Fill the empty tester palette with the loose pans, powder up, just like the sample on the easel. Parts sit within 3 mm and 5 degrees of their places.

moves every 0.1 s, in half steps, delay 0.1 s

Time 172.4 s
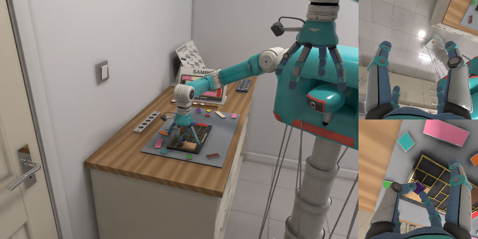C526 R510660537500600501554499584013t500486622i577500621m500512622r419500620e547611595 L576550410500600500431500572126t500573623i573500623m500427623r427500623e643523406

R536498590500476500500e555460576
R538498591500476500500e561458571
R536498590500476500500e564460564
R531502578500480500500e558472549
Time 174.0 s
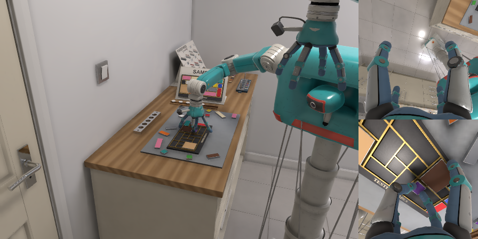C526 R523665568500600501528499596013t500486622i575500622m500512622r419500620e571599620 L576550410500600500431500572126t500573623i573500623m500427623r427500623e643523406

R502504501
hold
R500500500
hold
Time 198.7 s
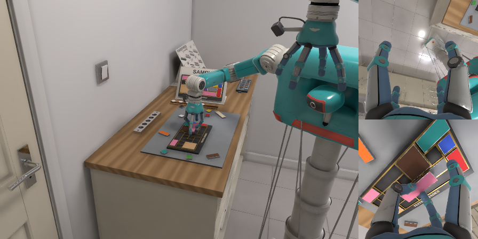C526 R522660566500600501597501477013t500487622i575500622m500513622r423500622e575607618 L576550410500600500431500572126t500573623i573500623m500427623r427500623e643523406

R535510520
R521514512501502498500
hold
R503502502
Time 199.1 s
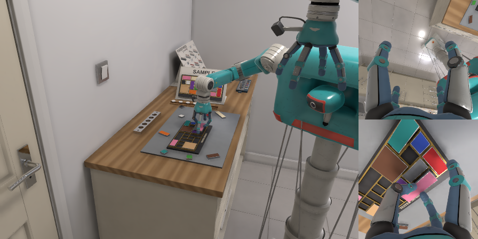C526 R532662572500600501596500473013t500487622i575500622m500513622r424500622e585606622 L576550410500600500431500572126t500573623i573500623m500427623r427500623e643523406

hold
hold
R500504500500502500500
R501510498
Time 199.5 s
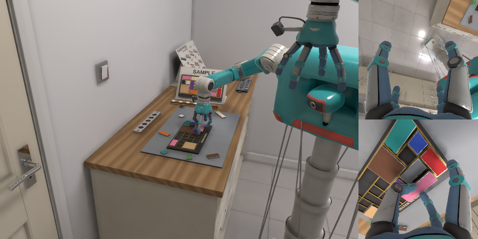C526 R533663572500600501596500472013t500487622i575500622m500513622r424500622e585607622 L576550410500600500431500572126t500573623i573500623m500427623r427500623e643523406

R501512498500502500500
R500508500
R500506500
R502504501
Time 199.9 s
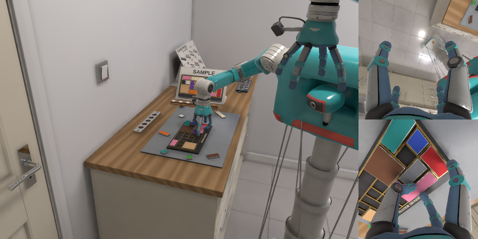C526 R533665572500600501596500471013t500487622i575500622m500513622r424500622e585608621 L576550410500600500431500572126t500573623i573500623m500427623r427500623e643523406

hold
hold
hold
Rt500505497i502500499m500493496r499500499
Rt500501499i510500495m500497499r491500495
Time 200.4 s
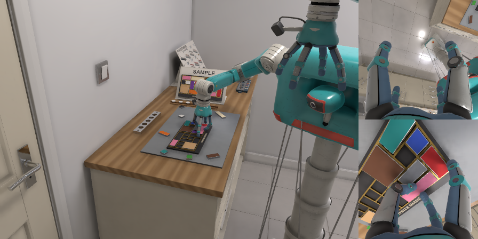C526 R533666572500600501596500471013t500487622i575500622m500513622r424500622e586608621 L576550410500600500431500572126t500573623i573500623m500427623r427500623e643523406

Rt500496500i515500491m500503500r484500490
Rt500495501i518500488m500505501r485500491
Rt500495501r489500492
Ri508500494r493500494
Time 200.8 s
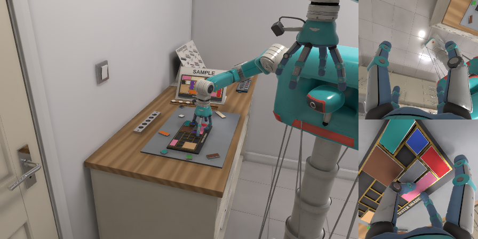C526 R533666572500600501596500471018t500484622i588500614m500515622r410500614e586608621 L576550410500600500431500572126t500573623i573500623m500427623r427500623e643523406

R500492500
R500484500r498500498
R496478505t500504500m500496500
R491476511
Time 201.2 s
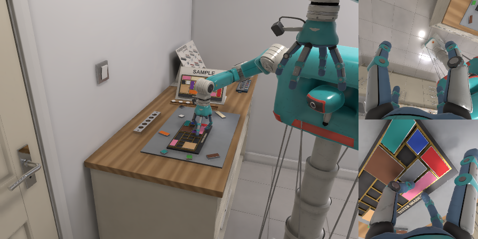C526 R533665572500600501596500471023t500482623i597500608m500518623r404500609e585607621 L576550410500600500431500572126t500573623i573500623m500427623r427500623e643523406

R480480522t500505500m500496500
R466488534t500504500m500496500
R454496545t500504500m500496500
R446498552499498502500t500504500m500495500
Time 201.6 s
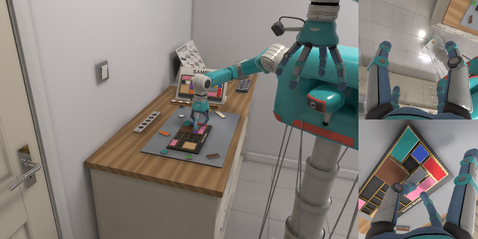C526 R528661576500600501596500471013t500487623i597500608m500514623r404500608e584605622 L576550410500600500431500572126t500573623i573500623m500427623r427500623e643523406

R449498552t500504500m500495500
R457498545t500504500m500495500
R468502534t500505500m500495500
R481506521t500505500m500495500
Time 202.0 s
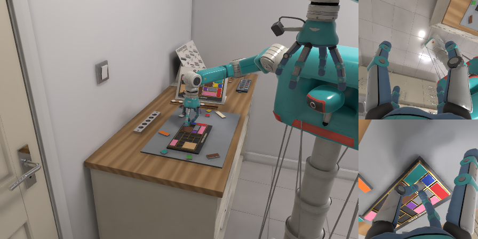C526 R518661587500600500596500472003t500492623i597500608m500509623r404500608e581603622 L576550410500600500431500572126t500573623i573500623m500427623r427500623e643523406

R491506508t500501499m500497498
R498502503t500505497i498500502m500491495r502500502
Rt500509495i495500504m500486492r505500504
Rt500504499i494500505m500494498r505500504
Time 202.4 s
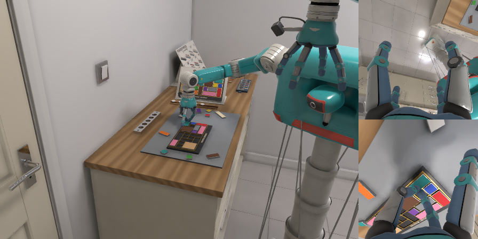C526 R515663589500600501596500472000t500495623i596500609m500505623r404500609e580603622 L576550410500600500431500572126t500573623i573500623m500427623r427500623e643523406

Rr505500504
R503498510t500503498i495500503m500495497r505500504
R509498527i497500502
R512498540i497500502r504500503
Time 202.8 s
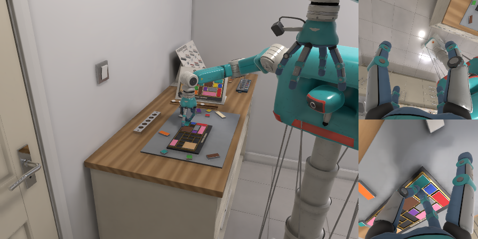C526 R515663590500600501596501472000t500495623i590500614m500505623r410500614e580603622 L576550410500600500431500572126t500573623i573500623m500427623r427500623e643523406

R514498544i498500501
R511498534i498500501
R506498518
R502502504t500503498
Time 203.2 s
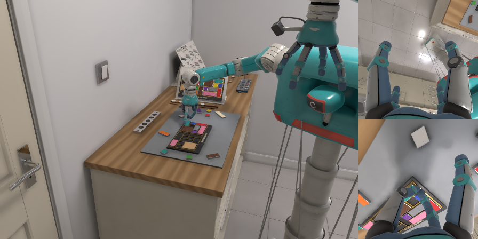C526 R517663598500600500596500472000t500495623i586500616m500505623r414500616e585601624 L576550410500600500431500572126t500573623i573500623m500427623r427500623e643523406

R500508500
R500512500m500496497
R502512501
R501506498
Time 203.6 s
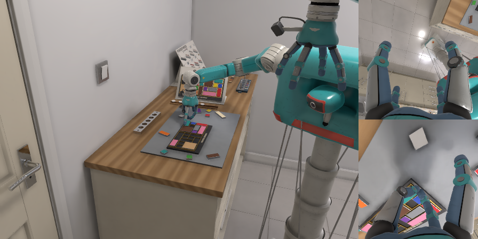C526 R518665599500600501596501472000t500495623i586500616m500505623r414500616e585602624 L576550410500600500431500572126t500573623i573500623m500427623r427500623e643523406

R499500494m500496498
R498498493
R498498493
R499498494
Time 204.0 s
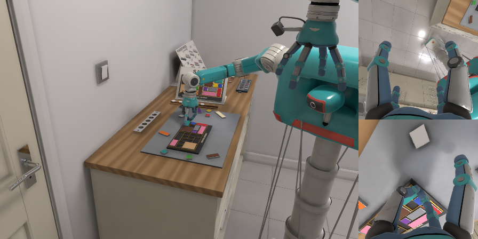C526 R517666598500600501596501472000t500495623i586500616m500505623r414500616e585602623 L576550410500600500431500572126t500573623i573500623m500427623r427500623e643523406

hold
R500494500t500502499
R500484500
R499482492
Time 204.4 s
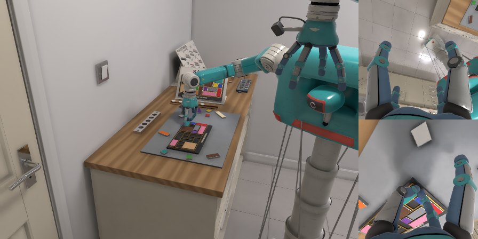C526 R517665597500600501596501472000t500495623i586500616m500505623r414500616e584602623 L576550410500600500431500572126t500573623i573500623m500427623r427500623e643523406

R495488478
R490492467t500502498
R489494466
R493496474
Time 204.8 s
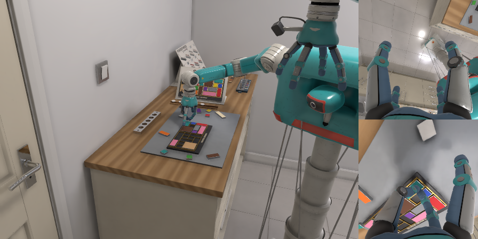C526 R516663593499600501596501472000t500495623i586500616m500505623r414500616e582602623 L576550410500600500431500572126t500573623i573500623m500427623r427500623e643523406

hold
hold
hold
R507490511500492500500t500501500i501500499m500498499r499500499
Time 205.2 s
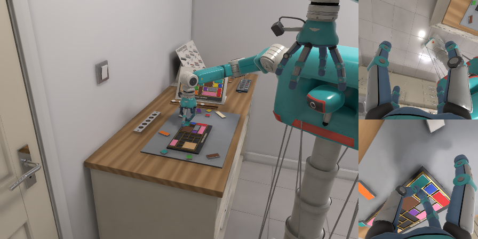C526 R515663590500600501596501472000t500494622i586500616m500505622r414500616e580602622 L576550410500600500431500572126t500573623i573500623m500427623r427500623e643523406

R515484522500484500500t500493501i505500497m500507501r495500496
R526486538500474500500t500485501i509500494m500516501r491500493e533484516
R535494553500466500500t500483501i509500493m500518501r491500493e546484519
R544498567500456500500t500489500
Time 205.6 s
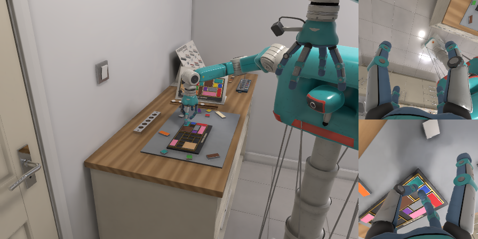C526 R517661593500600501598501480003t500491623i589500614m500508623r411500614e584600624 L576550410500600500431500572126t500573623i573500623m500427623r427500623e643523406

R549498577500450500500m500507500
R551496581500448500500i503500497e571498510
R554498581500446500500i503500497e577528497
R552500579501446498500e573540489
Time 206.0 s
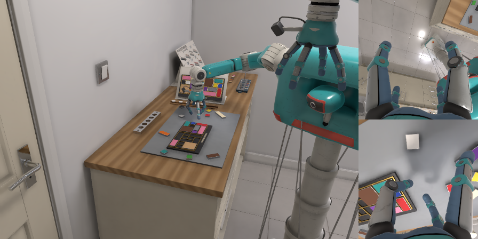C526 R528661609500600500598500518033t500477623i593500611m500523623r404500609e597596628 L576550410500600500431500572126t500573623i573500623m500427623r427500623e643523406

R552500579501446498500t500501500m500499500e562536486
R552500579500446500500e558530485
R552500576500448500500e550520486
R545502566501454498500e537514489
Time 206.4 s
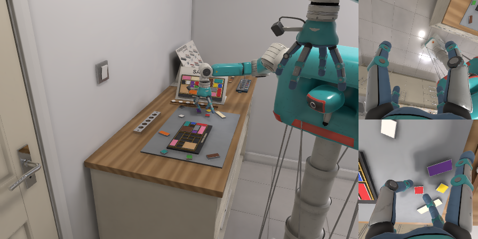C526 R538661626500600500584500554032t500477623i593500611m500523623r404500609e611604625 L576550410500600500431500572126t500573623i573500623m500427623r427500623e643523406

R533506552501464498500e525512491
R521512535500476500500e515516491
R512514520500486500500e509518489
R507508508
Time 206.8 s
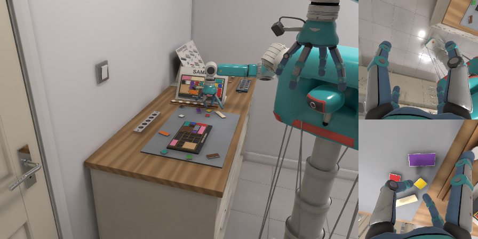C526 R546662637500600500567500575031t500478623i593500611m500522623r404500609e617607623 L576550410500600500431500572126t500573623i573500623m500427623r427500623e643523406

R503502502
hold
hold
hold
R500512500
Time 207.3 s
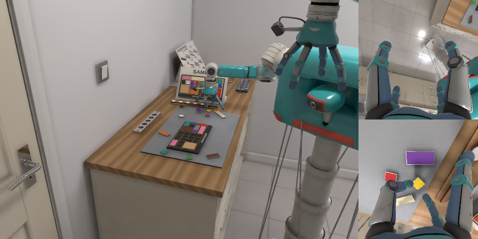C526 R547664639500600500565500576031t500478623i593500611m500522623r404500609e618608622 L576550410500600500431500572126t500573623i573500623m500427623r427500623e643523406

R500524500
R500522500
R500514500
R500510500
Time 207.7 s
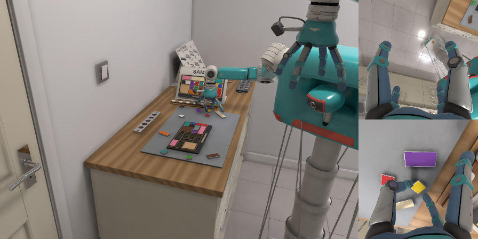C526 R547668639500600500565500576031t500478623i593500611m500522623r404500609e617609621 L576550410500600500431500572126t500573623i573500623m500427623r427500623e643523406

hold
R500500500
Rt500504500m500496500
Rt500505500m500495500
